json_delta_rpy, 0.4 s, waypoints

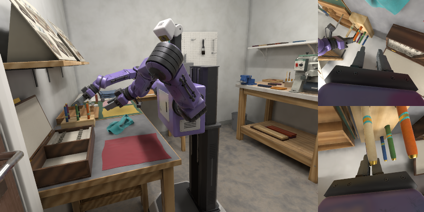R 628 -234 138, 80 19 -57, -23 97 1, 12. L 423 -15 160, 78 -45 -44, 32 89 -34, 36. Base. Camera 368 905 376, -22 -94 -26, -97 24 -5

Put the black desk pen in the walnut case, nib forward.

{"right": {"position": {"x": -26.7, "y": 22.0, "z": 48.9}, "rotation": {"roll": -0.3, "pitch": -0.3, "yaw": 0.0}, "grip": 0.06}, "left": {"position": {"x": -0.7, "y": 0.3, "z": 0.3}, "rotation": {"roll": 0.0, "pitch": 0.0, "yaw": -0.3}}}
